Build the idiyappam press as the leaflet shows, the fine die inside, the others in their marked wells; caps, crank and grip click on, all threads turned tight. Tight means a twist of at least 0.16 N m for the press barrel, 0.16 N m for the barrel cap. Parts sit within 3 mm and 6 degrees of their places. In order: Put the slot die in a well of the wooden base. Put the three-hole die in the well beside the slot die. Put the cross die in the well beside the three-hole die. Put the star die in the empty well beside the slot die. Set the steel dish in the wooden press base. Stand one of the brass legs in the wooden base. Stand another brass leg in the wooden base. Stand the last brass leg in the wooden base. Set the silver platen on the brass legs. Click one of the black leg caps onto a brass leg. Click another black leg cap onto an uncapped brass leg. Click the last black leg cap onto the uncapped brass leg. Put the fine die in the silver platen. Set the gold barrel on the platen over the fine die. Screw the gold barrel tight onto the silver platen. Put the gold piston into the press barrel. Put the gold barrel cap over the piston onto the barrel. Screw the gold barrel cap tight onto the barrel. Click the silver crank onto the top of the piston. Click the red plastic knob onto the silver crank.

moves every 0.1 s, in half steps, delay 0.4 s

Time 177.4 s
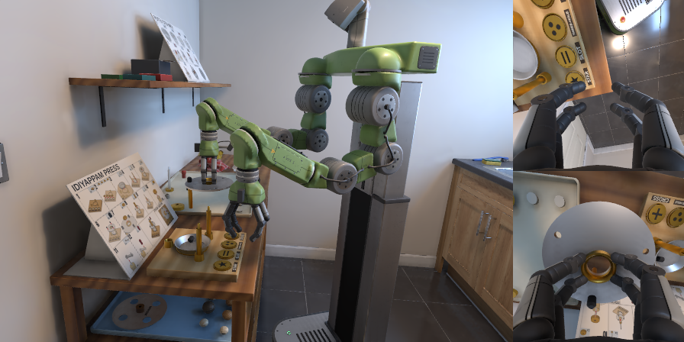C516 R457590532500600500510500401034t519475646i518525646m482525646r482475646e522555563 L493601445500600499593500462037t518526647i518474646m482474646r482526647e560567474

Ri504456477m504456476r504543476 L481492519500538500500
Ri505456476m504456475r504543476 L481492519500538500500
Ri505456476m505456475r505543476 L483492518501540502500
Ri505456476m505456475r505543476 L483492518501540502500
Ri505456477m505456476r505543476 L483494518500538500500
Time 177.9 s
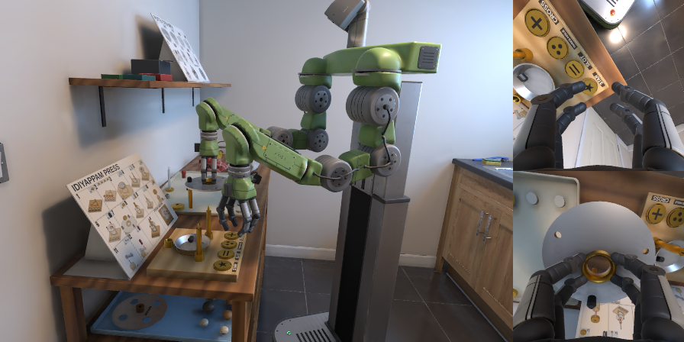C516 R457590532500600500510500401034t519475646i518525646m482525646r482475646e522555563 L488599450500600500576500435037t518526647i518474646m482474646r482526647e556565475

Ri505456477m505456476r505543476 L481494519500538500500
Ri505456476m505456475r505543476 L483494518500538500500
Ri505456476m505456475r505543476 L481492519501540502500
Ri505456476m505456475r505543476 L483492518501540502500
Ri505456477m505456476r505543476 L484494520498538501500
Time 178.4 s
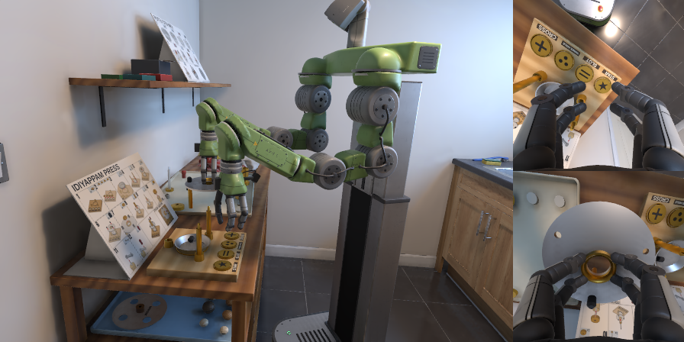C516 R457590532500600500510500401034t519475646i518525646m482525646r482475646e522555563 L482598454500600500548500412037t518526647i518474646m482474646r482526647e551563475

Ri505456477m505456476r505543476 L484494520498538501500
Ri505456477m505456476r505543476 L482494521500538500500
Ri505456476m505456475r505543476 L481494519500538500500
Ri505456476m505456475r505543476 L484496520501540502500
Ri505456477m505456476r505543476 L484498520501540502500
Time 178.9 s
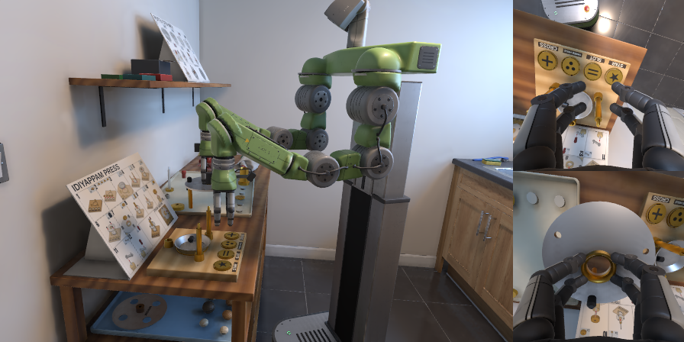C516 R457590532500600500510500401034t519475646i518525646m482525646r482475646e522555563 L476597460500600500511500401037t518526647i518474646m482474646r482526647e547562476

Ri505456477m505456476r505543476 L484498520500538500500
Ri505456477m505456476r505543476 L484498520500538500500
Ri505456476m505456475r505543476 L483500518500538500500
Ri505456476m505456475r505543476 L483502518501538502500
Ri505456477m505456476r505543476 L483506518501538502500
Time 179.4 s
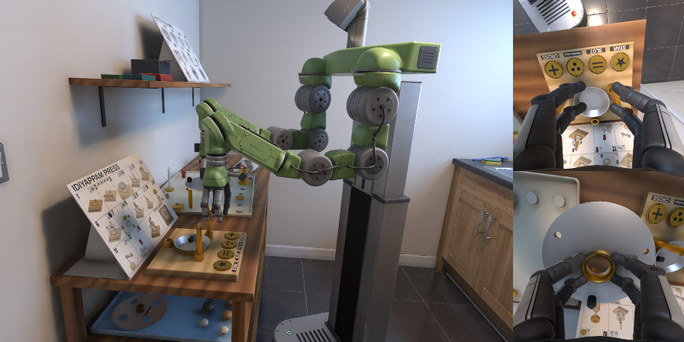C516 R457590532500600500510500401034t519475646i518525646m482525646r482475646e522555563 L471596465500600500475500403037t518526647i518474646m482474646r482526647e543562477

Ri505456477m505456476r505543476 L482508517501540502500
Ri505456477m505456476r505543476 L482508517498540501500
Ri505456477m505456476r505543476 L484510516498538501500
Ri505456477m505456476r505543476 L484512513500538500500
Ri505456477m505456476r505543476 L485514510501538502500
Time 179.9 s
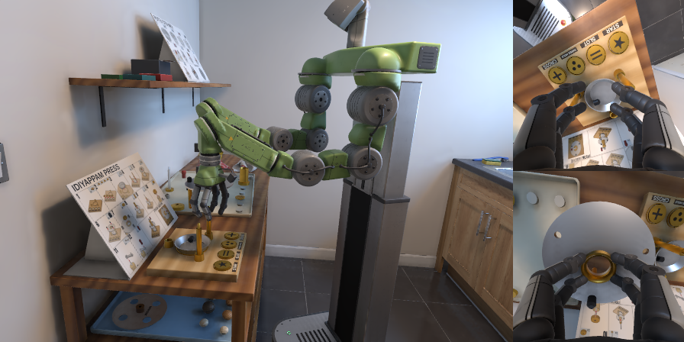C516 R457590532500600500510500401034t519475646i518525646m482525646r482475646e522555563 L465597470500600500443500418037t518526647i518474646m482474646r482526647e538562479

Ri505456477m505456476r505543476 L485516510501538502500
Ri505456477m505456476r505543476 L484518509500538500500
Ri505456477m505456476r505543476 L484516509498540501500
Ri505456477m505456476r505543476 L486516508499540503500
Ri505456477m505456476r505543476 L485518506501538502500
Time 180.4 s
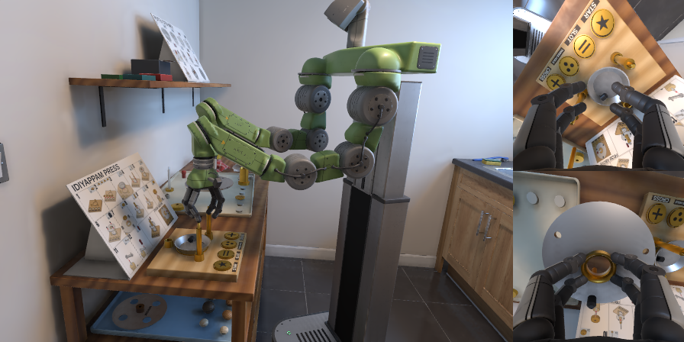C516 R457590533500600500510500401034t519475646i518525646m482525646r482475646e522555563 L460601473500600500418500443037t518526647i518474646m482474646r482526647e533566480

Ri505456477m505456476r505543476 L484518504500538500500
Ri506456477m505456476r505543476 L485518506500538500500
Ri506456477m505456476r506543476 L487518505500538500500
Ri506456477m506456476r506543476 L487518505501538502500
Rt498531485i506456477m506456476r506543476 L488516504499536503500
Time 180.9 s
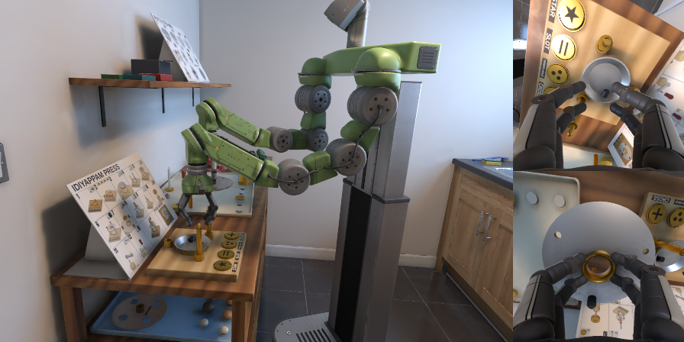C516 R457590533500600500510500401034t519475646i518525646m482525646r482475646e522555563 L455607475500600500403500475037t518526647i518474646m482474646r482526647e528570480

Ri506456477m506456476r506543476 L492512502499530503500
Ri506456477m506456476r506543476 L498506501
Ri506456477m506456476r506543476 L501500502500506500500
Ri506456477m506456476r506543476 L503498501
Ri506456477m506456476r506543476
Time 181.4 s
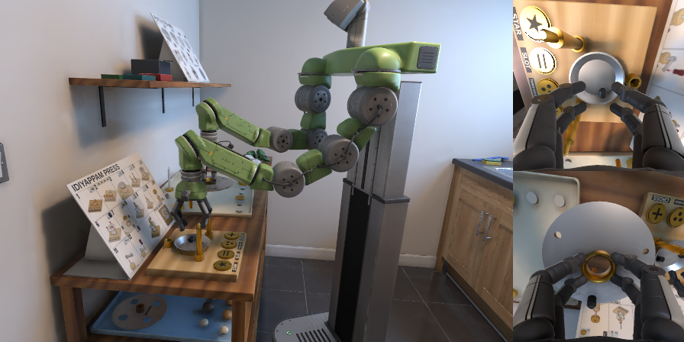C516 R457590533500600500510500401034t519475646i518525646m482525646r482475646e522555563 L451611476500600500400500505037t518526647i518474646m482474646r482526647e525572481

Ri506456477m506456476r506543476
Ri506456477m506456476r506543476
Ri506456477m506456476r506543476
Ri506456477m506456476r506543476
Ri506456477m506456476r506543476
Ri506456477m506456476r506543476 L504500500e494512501
Ri506456477m506456476r506543476 L503512501e497514499
Ri506456477m506456476r506543476 L502526499
Ri506456477m506456476r506543476 L500532500501498502500
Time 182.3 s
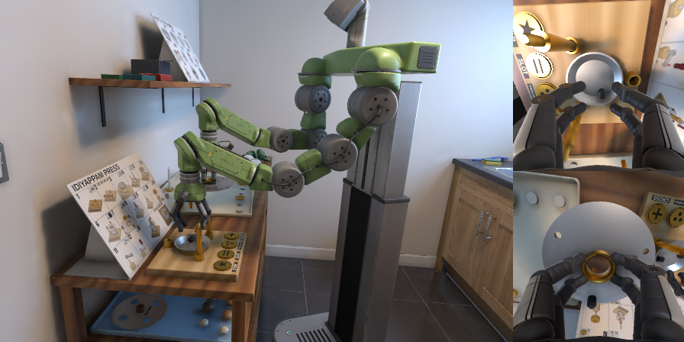C516 R457590533500600500510500401034t519475646i518525646m482525646r482475646e522555563 L450612476500600500401500513037t518526647i518474646m482474646r482526647e524572481

Ri506456477m506456476r506543476 L502536499
Ri506456477m506456476r506543476 L504532498
Ri506456477m506456476r506543476 L504524500
Ri506456477m506456476r506543476 L504512500
Ri506456477m506456476r506543476
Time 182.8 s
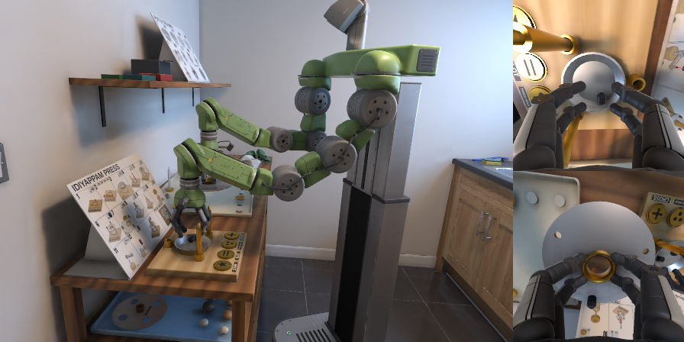C516 R457590533500600500510500401034t519475646i518525646m482525646r482475646e522555563 L450619476500600500401500512037t518526647i518474646m482474646r482526647e525575481

Ri506456477m506456476r506543476
Ri506456477m506456475r506543476
Ri506456477m506456475r506543476 L503498501
Ri506456477m506456476r506543476
Ri506456477m506456476r506543476 L505498502
Ri506456477m506456476r506543476 L505496502
Ri506456477m506456475r506543476
Ri506456477m506456475r506543476
Ri506456477m506456475r506543476
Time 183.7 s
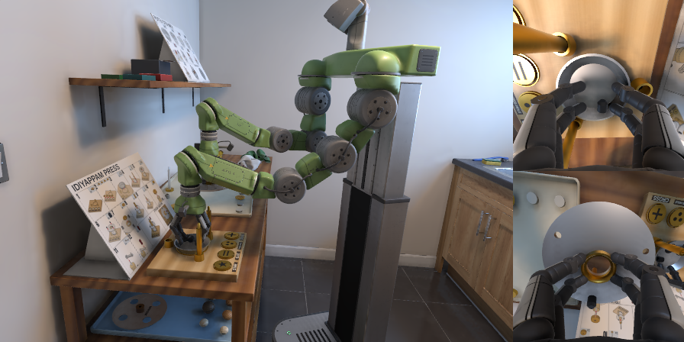C516 R457590533500600500510500401034t519475646i518525646m482525646r482475646e522555563 L450623476500600500401499512037t518526647i518474646m482474646r482526646e526577481

Ri506456477m506456476r506543476 Lt500499500
Ri506456477m506456476r506543476 Lt500493500i500506500m500506500r500494500
Ri506456477m506456475r506543476 L503500501t500488500i500512500m500512500r500488500
Ri506456477m506456475r506543476 L503502501t500489500i500512500m500512500r500488500
Ri506456477m506456475r506543476 L503502501t500494500i500505500m500505500r500495500
Ri506456477m506456475r506543476 L504504500
Ri506456477m506456475r506543476 L504504500t500493497i500509497m500509497r500491497
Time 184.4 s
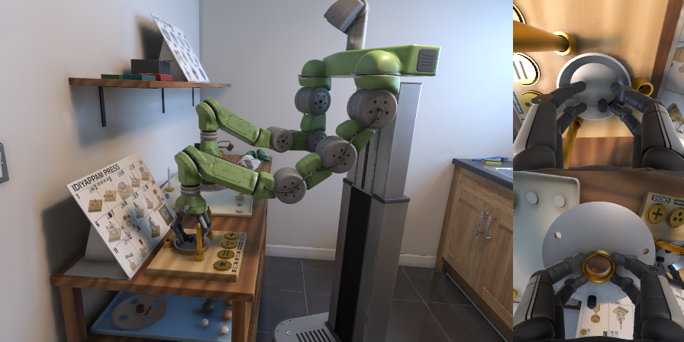C516 R457590533500600500510500401034t519475646i518525646m482525646r482475646e522555563 L450623476500600500401500512031t518523647i518476647m482476647r482524647e526577481

Ri506456477m506456475r506543476 Lt500491497i500512496m500512496r500488496
Ri506456477m506456475r506543476 L503502501t500498499i500502499m500503499r500497499
Ri506456477m506456475r506543476 Lt500504502i500497502m500501501r500499501
Ri506456477m506456475r506543476 Lt500506502
Ri506456477m506456475r506543476
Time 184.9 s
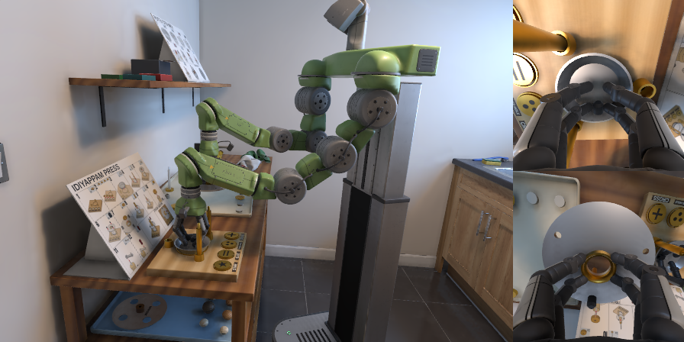C516 R457590533500600500510500401034t519475646i518525646m482525646r482475646e522555563 L450624476500600500401500512008t518511646i518487646m482485646r482515646e526578481

Ri506456477m506456475r506543476 Lm500503500
Ri506456477m506456475r506543476 Lm500503499r500497499
Ri507456477m506456475r506543476
Ri507456477m506456475r506543476 Lm500504499r500496499
Ri507457477m506456475r506543476 Lm500504499
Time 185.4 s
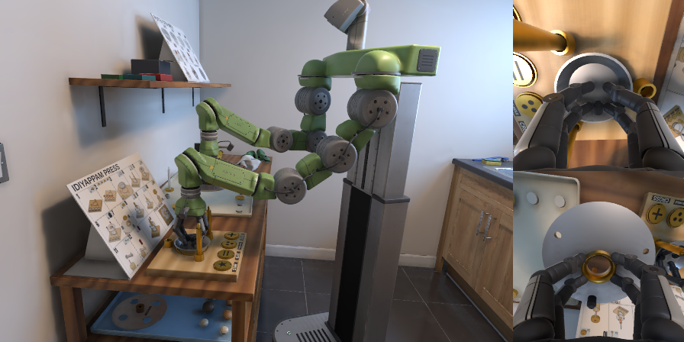C516 R457590533500600500510500401034t519475646i518525646m482525646r482475646e522555563 L450625476499600500401499512010t518513647i518487647m482485647r482515647e526578481

Ri507457477m506456475r506543476 Lr500495499
Ri507456477m506456475r507543476
Ri507456477m506456475r507543476 Lm500504498r500495498
Ri507457477m507456475r507543476 Lm500505498
Ri507457477m507456475r507543476 Lr500494498
Ri507457477m507456475r507543476
Ri507457477m507456475r507543476 L504484500
Ri507457477m507456475r507543476 L504462500m500506498r500493498
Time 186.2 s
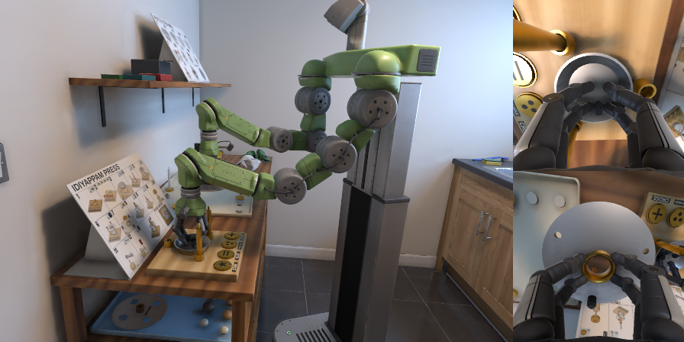C516 R457590533500600500510500401034t519475646i518525646m482525646r482475646e522555563 L450625476500600500401499512011t518513647i518487647m482485647r482515647e526578481

Ri507457477m507456475r507543476 L503444501500496500500
Ri507457477m507456475r507543476 L503436501500488500500
Ri507457477m507456475r507543476 L503442501500476500500
Ri507457477m507456475r507543476 L504456500500468500500m500507498r500493498
Ri507457477m507456475r507543476 L507468496500462500500r500492497
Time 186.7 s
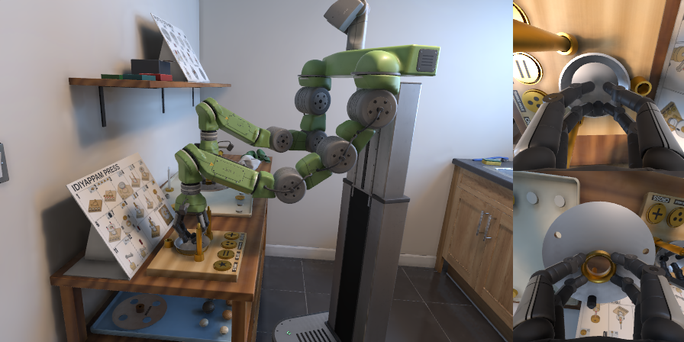C516 R457590532500600500510500401034t519475646i518525646m482525646r482475646e522555563 L450620476499600500401499512011t518513647i518487647m482485647r482515647e526577481

Ri507457477m507456475r507543476 L509472495499460498500
Ri507457477m507456475r507543476 L510472493500460500500
Ri507457477m507456475r507543476 L511472492500462500500m500508497
Rt498532485i507457477m507456475r507543476 L515474490500462500500r500492497
Ri507457477m507456475r507543476 L516476491500460500500
